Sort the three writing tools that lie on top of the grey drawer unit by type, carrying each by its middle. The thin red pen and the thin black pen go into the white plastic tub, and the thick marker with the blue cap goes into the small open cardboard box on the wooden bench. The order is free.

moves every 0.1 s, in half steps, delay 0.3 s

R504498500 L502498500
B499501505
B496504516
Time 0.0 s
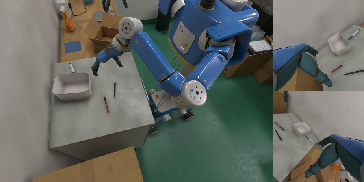C559 R476618452500600500408500461096t515488623i521606624m504606625e538567536 L473633355500600500592500539096t515512623i521394624m504394625e554618314

L506496498 B492508532
B488512547
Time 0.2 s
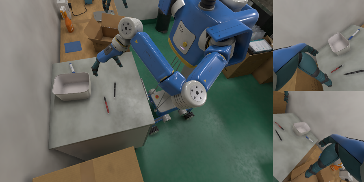C559 R476618451500600500408500461096t515488623i521606624m504606625e538567536 L474634355500600500592500539096t515512623i521394624m504394625e555618313

B484516559
B482518566
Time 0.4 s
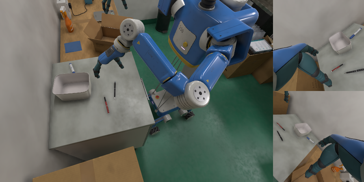C559 R476618446501600499410500457096t515488623i521606624m504606625e535567532 L478634350501600500590500543096t515512623i521394624m504394625e562618311

B481518571
B482517570
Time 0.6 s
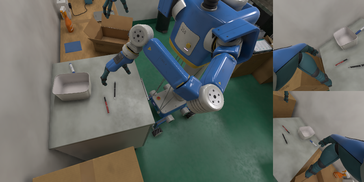C559 R480618433501600500414500449096t515488623i521606624m504606625e532566524 L491633337501600500586500551096t515512623i521394624m504394625e578618306

B483516566
B485514557
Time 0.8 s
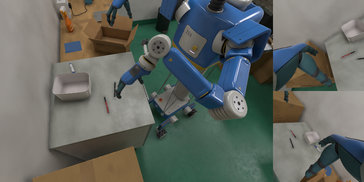C559 R488618417500600500420500441096t515488623i521606624m504606625e529566513 L509634322500600500580500559096t515512623i521394624m504394625e597618302

R495498508 B488511546
B492508531
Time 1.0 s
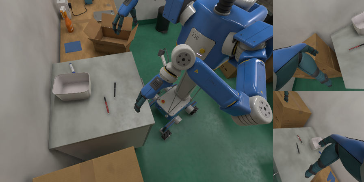C559 R496618403500600500426500433096t515488623i521606624m504606625e526567504 L526633311500600500574500567096t515512623i521394624m504394625e615618300

B496504515
B501501510
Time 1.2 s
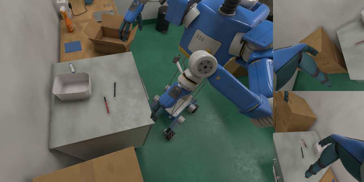C559 R502617394500600500431500428096t515488623i521606624m504606625e524567497 L538633305500600500569500572096t515512623i521394624m504394625e628618300

B505500519
B508500534
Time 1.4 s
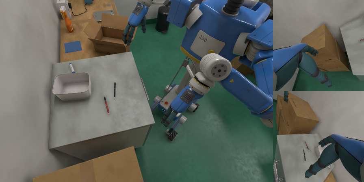C559 R505617391500600500433500426096t515488623i521606624m504606625e524567494 L544633303500600500567500574096t515512623i521394624m504394625e633618300

B510500548
B513501560
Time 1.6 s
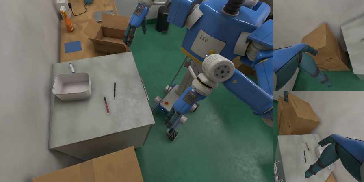C559 R504618387500600500436500423096t515488623i521606624m504606625e522567491 L546633300500600500564500577096t515512623i521394624m504394625e636618300

B515502567
B516502570
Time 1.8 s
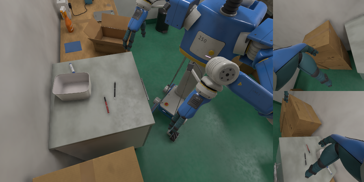C559 R505618379501600500440500420096t515488623i521606624m504606625e517567482 L552633295500600500560500580096t515512623i521394624m504394625e644618299

B515501569
B514501565
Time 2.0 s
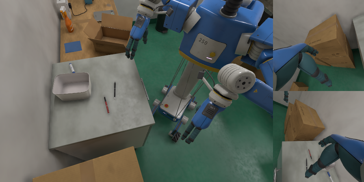C559 R510618364501600500449500414096t515488623i521606624m504606625e511567468 L565633285500600500551500586096t515512623i521394624m504394625e655618299

B512501556
B509500544
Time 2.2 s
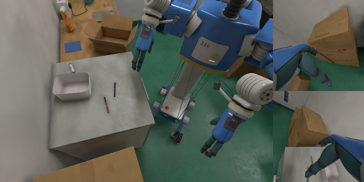C559 R516618349500600500458500409096t515488623i521606624m504606625e505566454 L579634276500600500542500591096t515512623i521394624m504394625e667618300

B506500529
B503500514
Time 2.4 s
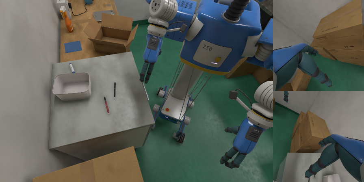C559 R523618336500600500467500405096t515488623i521606624m504606625e502567441 L593634270500600500533500595096t515512623i521394624m504394625e677618302

hold
hold
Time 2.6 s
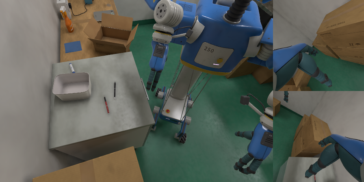C559 R526618332500600500471500404096t515488623i521606624m504606625e501567434 L598634268500600500529500596096t515512623i521394624m504394625e682618304

hold
hold
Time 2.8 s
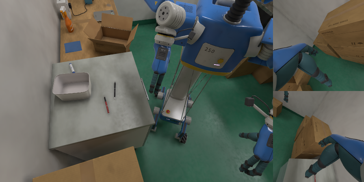C559 R526618331500600500471500404096t515488623i521606624m504606625e501567433 L599634268500600500529500596096t515512623i521394624m504394625e683618304

hold
hold
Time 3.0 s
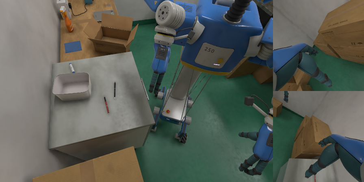C559 R526618332500600500471500404096t515488623i521606624m504606625e501567433 L599633269500600500529500596096t515512623i521394624m504394625e682618304

hold
hold
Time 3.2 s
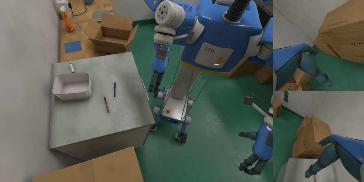C559 R526618332500600500471500404096t515488623i521606624m504606625e501567433 L598633269500600500529500596096t515512623i521394624m504394625e682618304

hold
Ri499500500m500495500
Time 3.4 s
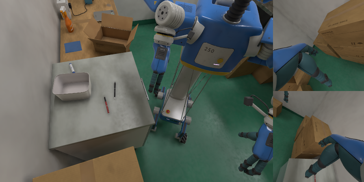C559 R526618332500600500471500404096t515488623i521606624m504606625e501567433 L599633268500600500529500596096t515512623i521394624m504394625e682618304

Ri497500500m500471496
Ri495500500m501447477
Rm502448460
Ri497500500m502470456
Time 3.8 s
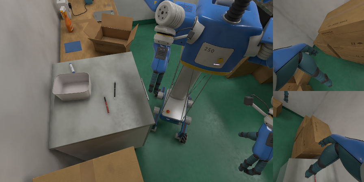C559 R526618332500600500471500404096t515488623i520606624m504596625e501567433 L599633268500600500529500596096t515512623i521394624m504394625e682618304

Rm501490472
Rm500499489
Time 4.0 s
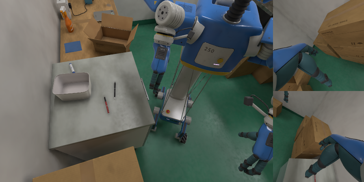C559 R526618332500600500471500404081t515488623i517605624m505562612e501567433 L599633268500600500529500596096t515512623i521394624m504394625e682618304

Rm500499497
Rt500504501i500493501
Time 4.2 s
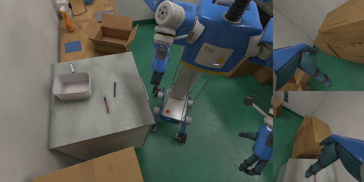C559 R526618332500600500471500404072t515488623i516605624m506544578e501567433 L599633268500600500529500596096t515512623i521394624m504394625e682618304

R495508508t500512502i500484500
R483520515500502500500t500513501i500485497
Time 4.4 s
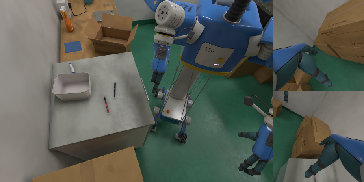C559 R526618332500600500471500404072t515488623i515605624m506544576e501567433 L599633268500600500529500596096t515512623i521394624m504394625e682618304

R470534527500510500500t500512498i500487489
R461546533500516500500t500509493i501487484
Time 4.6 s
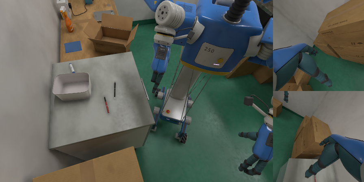C559 R526618332500600500471500404066t515490624i515600625m506543575e500568434 L599633268500600500529500596096t515512623i521394624m504394625e682618304

R461550535500520500500t500511486i501489487e421638491
R464548531500520500500t500511485i501490494e427658472
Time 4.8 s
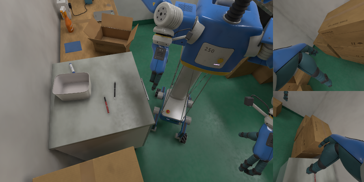C559 R522622334500600500468500405048t515502624i515586620m506543575e496573435 L599633268500600500529500596096t515512623i521394624m504394625e682618304

R466546527500522502500t501512488i501491498e454632480
R464544529500524502500t501512494i500495499e480594502
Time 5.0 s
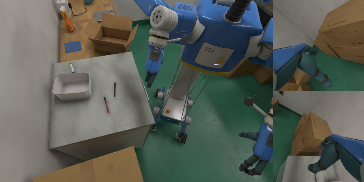C559 R518627338501600500462500408036t516509618i516577609m506543575e487587435 L599633269500600500529500596096t515512623i521394624m504394625e682618304

R461550537500528502500t501510498i500495500
R454564546502534502500t500503499i500497500
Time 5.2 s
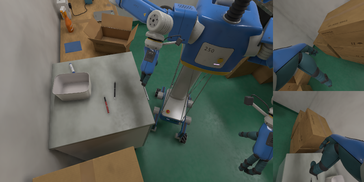C559 R515631340501600499457500410028t516515610i517573608m506543575e482603432 L598633269500600500529500596096t515512623i521394624m504394625e682618304

R448574548502538502500
R442578547500540502500t500501500i500499500
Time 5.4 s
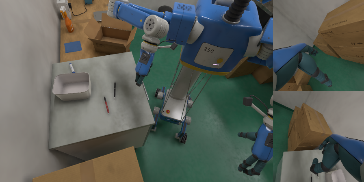C559 R511636342501600499449500414019t517522606i517569607m506543575e481613434 L598634268500600500529500596096t515512623i521394624m504394625e682618304

R444580545500540500500t501503500
R446580545500540500500t500501501
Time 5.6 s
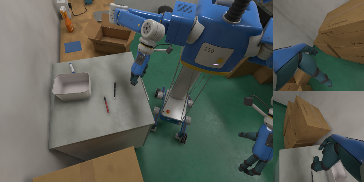C559 R506644347501600500438500422016t517524606i517567608m506543575e481623438 L599633268500600500529500596096t515512623i521394624m504394625e682618304

R448580545502540502500t500501500i500497499m500500498
R448580545502540502500i500499500m500501500
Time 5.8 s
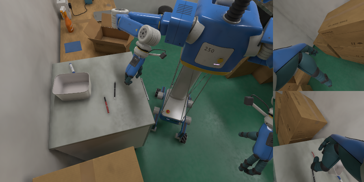C559 R499653352500600499427500432015t517525606i517567608m506543575e484631444 L599633268500600500529500596096t515512623i521394624m504394625e682618304

R447582543500540502500t500502500
R449582542500540502500i500501500m500500501e523528532
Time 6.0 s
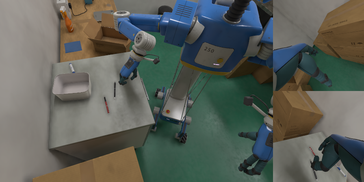C559 R493661357501600499418500443014t517526607i517567608m506543575e486636449 L598633268500600500529500596096t515512623i521394624m504394625e682618304

R451584540500538502500e520524524
R453586538500538500500e518526519
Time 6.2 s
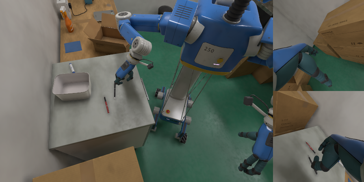C559 R487670361501600500410501456013t517527606i517565608m506544574e489640453 L598633269500600500529500596096t515512623i521394624m504394625e682618304

R459586534500536500500
R466584529500530502500
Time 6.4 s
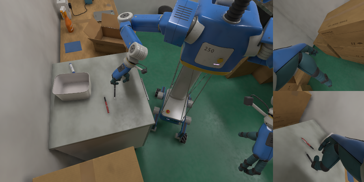C559 R480682366500600500404500473012t517528607i517566608m506543574e492642456 L598633269500600500529500596096t515512623i521394624m504394625e682618304

R478570520500518502500
R489550511500508500500
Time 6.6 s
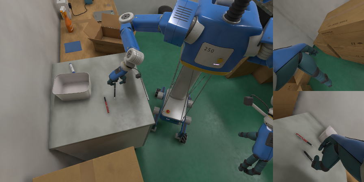C559 R476689369501600500401501483012t517528607i517566608m506543574e494646458 L598633269500600500529500596096t515512623i521394624m504394625e682618304

R498524504500504500500
R502506502
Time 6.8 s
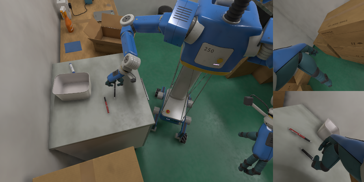C559 R473698372500600500400500493012t517528607i517566608m506543574e495649458 L598633268500600500529500596096t515512623i521394624m504394625e682618304

hold
hold
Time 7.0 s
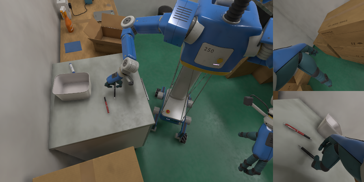C559 R472703373501600500400501495012t517528607i517566608m506543574e496651458 L598633268500600500529500596096t515512623i521394624m504394625e682618304

hold
hold
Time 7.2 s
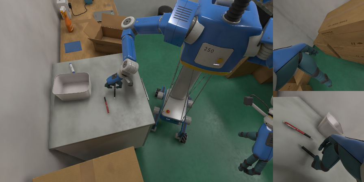C559 R472704373500600500400500495012t517528607i517566608m506543574e496651458 L598633268500600500529500596096t515512623i521394624m504394625e682618304

R504494502
hold
R504494502
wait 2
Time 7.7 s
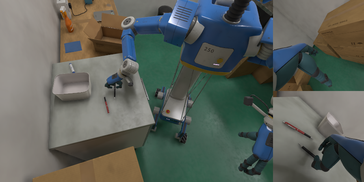C559 R472703373500600500400500495012t517528607i517566607m506543574e496651458 L598633268500600500529500596096t515512623i521394624m504394625e682618304

R502500502
R500514502
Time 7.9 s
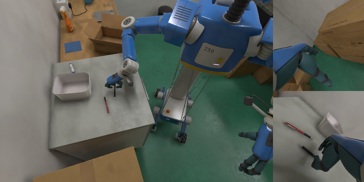C559 R472703373500600500400500495012t517528607i517566608m506543574e496651458 L598633268500600500529500596096t515512623i521394624m504394625e682618304

R498528502
R498530500e502506498
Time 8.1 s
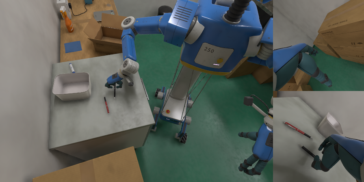C559 R472703373500600500400500495012t517528607i517566608m506543574e496651458 L598633268500600500529500596096t515512623i521394624m504394625e682618304

R500526502
R502518502
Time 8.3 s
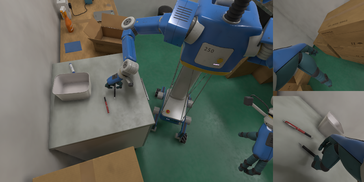C559 R472707373500600500400500495012t517528607i517566607m506543574e497652458 L598633268500600500529500596096t515512623i521394624m504394625e682618304

R502512502
hold
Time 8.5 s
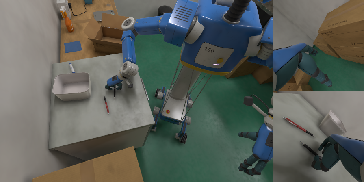C559 R472710373500600500400500495012t517528607i517566607m506543574e497652458 L598633268500600500529500596096t515512623i521394624m504394625e682618304

hold
hold
